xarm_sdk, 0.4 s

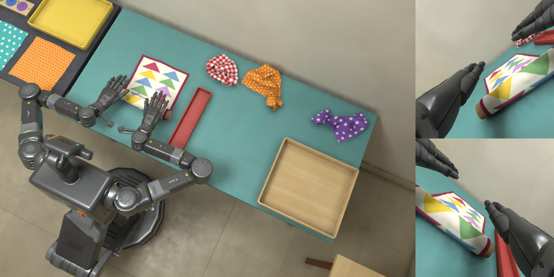R 490 -90 81, 48 6 -88, 87 10 48, 30, tips 55 104 74, 27 143 97, 4 154 102, -17 145 98, -40 123 85. L 489 100 81, 48 -5 -88, -87 8 -48, 29, tips 55 -104 74, 27 -143 96, 4 -153 102, -18 -145 98, -40 -123 85. Base. Camera 71 -559 1626, 25 11 -96, 43 -90 1
right.set_servo_cartesian([489.8, -90.0, 81.1, 151.4, 0.0, 96.8])
right.set_gripper_position(264)
right.move_thumb(55.4, 103.6, 74.4)
right.move_index(26.9, 143.1, 97.1)
right.move_middle(4.3, 153.8, 101.7)
right.move_ring(-17.5, 144.6, 97.6)
right.move_little(-40.1, 122.6, 85.1)
left.set_servo_cartesian([488.8, 100.0, 81.2, -151.4, -0.4, -95.5])
left.set_gripper_position(257)
left.move_thumb(55.2, -104.3, 74.1)
left.move_index(26.8, -143.5, 96.4)
left.move_middle(4.1, -153.2, 101.9)
left.move_ring(-17.8, -144.7, 97.8)
left.move_little(-39.7, -122.7, 84.7)
base.move(0.0, 0.0, 0.0)

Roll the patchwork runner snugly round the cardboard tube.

right.set_servo_cartesian([474.2, -78.2, 49.2, 148.8, 0.2, 102.3])
right.set_gripper_position(263)
right.move_thumb(55.7, 103.5, 74.5)
right.move_index(27.0, 143.3, 97.0)
right.move_middle(4.4, 153.2, 102.1)
right.move_ring(-18.0, 144.6, 97.8)
right.move_little(-40.2, 122.3, 85.5)
left.set_servo_cartesian([473.0, 90.0, 49.2, -149.2, -0.2, -100.9])
left.set_gripper_position(261)
left.move_thumb(55.3, -104.7, 74.3)
left.move_middle(4.0, -153.3, 101.8)
left.move_ring(-17.6, -143.7, 98.3)
base.move(0.1, 0.1, 0.0)
